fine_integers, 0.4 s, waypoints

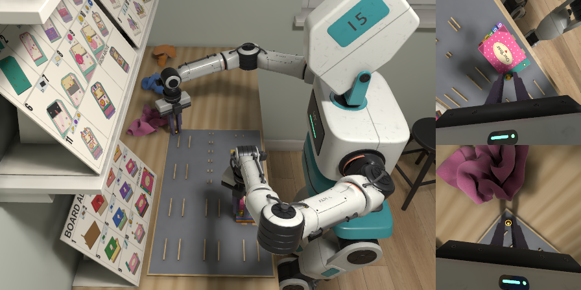R 607 -283 822, 0 -1 -100, -85 -53 0, 17. L 350 132 861, 0 0 -100, -87 50 0, 27. Base. Camera 417 828 1863, 1 -70 -71, -100 -2 1
60665,-28325,82175,27449,-15167,45,1692,35036,13225,86108,-15762,27147,-48,2652,0,0,0

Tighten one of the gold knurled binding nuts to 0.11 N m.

60666,-28336,82153,27450,-15153,35,796,35049,13203,86123,-18413,25429,-14,0,-1,0,-3
